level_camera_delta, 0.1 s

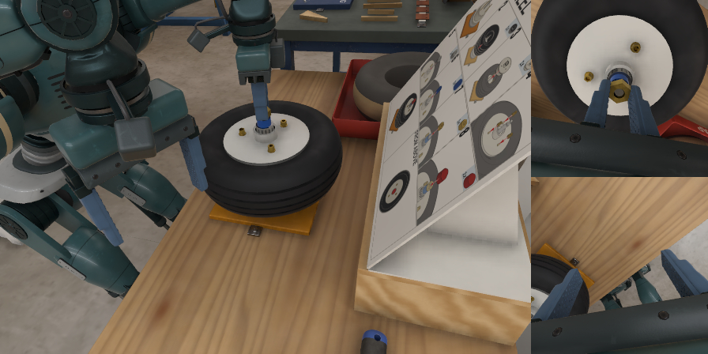R -145 273 287, 1 100 0, -74 1 -68, 97. L -39 330 566, 0 100 0, 5 0 100, 23. Base. Camera 529, -7 65 76, 100 10 0

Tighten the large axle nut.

R500500500 L500500500500554500512 B500500500
